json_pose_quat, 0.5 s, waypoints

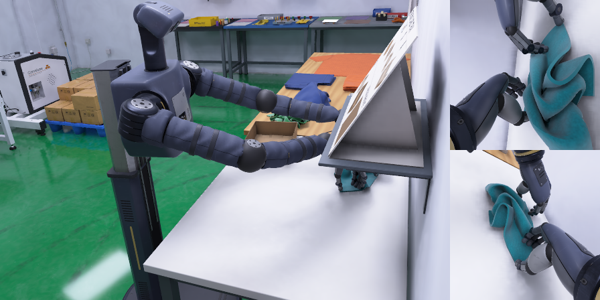R 670 92 817, 2 1 -100, 83 56 2, 41, tips 15 19 125, 21 75 126, 4 75 125, -12 76 122, -27 78 109. L 767 217 817, 39 13 -91, -42 90 -6, 42, tips 14 -19 124, 21 -76 125, 4 -75 125, -13 -76 121, -28 -78 109. Base. Camera 573 -1215 1575, -23 88 -42, 97 22 -8
{"right": {"position": [0.670, 0.092, 0.817], "rotation": [0.007, 0.468, 0.883, 0.009], "gripper": 0.041, "thumb": [0.015, 0.019, 0.125], "index": [0.021, 0.075, 0.126], "middle": [0.004, 0.075, 0.125], "ring": [-0.012, 0.076, 0.122], "little": [-0.027, 0.078, 0.109]}, "left": {"position": [0.767, 0.217, 0.817], "rotation": [0.211, -0.218, 0.953, 0.019], "gripper": 0.042, "thumb": [0.014, -0.019, 0.124], "index": [0.021, -0.076, 0.125], "middle": [0.004, -0.075, 0.125], "ring": [-0.013, -0.076, 0.121], "little": [-0.028, -0.078, 0.109]}, "base": [0.000, 0.000, 0.000]}

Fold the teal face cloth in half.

{"right": {"position": [0.670, 0.091, 0.814], "rotation": [0.007, 0.469, 0.883, 0.008], "gripper": 0.021, "thumb": [0.016, 0.031, 0.122], "index": [0.021, 0.067, 0.125], "middle": [0.004, 0.069, 0.125], "ring": [-0.012, 0.068, 0.122], "little": [-0.027, 0.069, 0.109]}, "left": {"position": [0.767, 0.218, 0.814], "rotation": [0.209, -0.220, 0.953, 0.021], "gripper": 0.025, "thumb": [0.015, -0.026, 0.124], "index": [0.021, -0.067, 0.126], "middle": [0.004, -0.066, 0.125], "ring": [-0.013, -0.067, 0.121], "little": [-0.028, -0.068, 0.109]}}
